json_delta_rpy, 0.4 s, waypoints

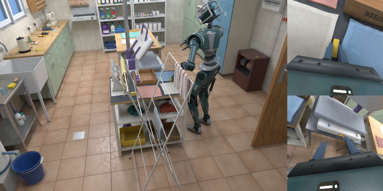R 451 -129 226, 65 50 -58, 76 -31 58, 60. L 215 388 38, 37 56 -74, 84 -54 1, 18. Base. Camera -1061 2100 1134, 61 -59 -52, -72 -70 -4

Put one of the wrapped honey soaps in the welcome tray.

{"right": {"rotation": {"roll": 0.2, "pitch": -0.3, "yaw": -0.2}}, "left": {"position": {"x": 9.8, "y": 10.7, "z": 32.1}, "rotation": {"roll": -0.2, "pitch": 0.3, "yaw": -0.3}, "grip": 0.13}, "base": {"forward": 0.6, "left": 0.4, "turn_left": 0.0}}
